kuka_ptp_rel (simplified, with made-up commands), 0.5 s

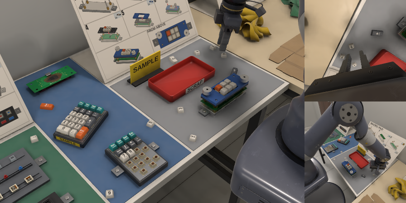R joints 39 54 80 10 46 -87, 467 -293 855, 8 9 -99, -66 75 1, 28. Torso joints 539. Base. Camera -10 604 1477, 49 -57 -66, -76 -65 0

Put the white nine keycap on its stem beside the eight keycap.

PTP_REL {A1 0.68, A2 2.09, A3 -1.41, A4 0.51, A5 -0.66, A6 -0.61}
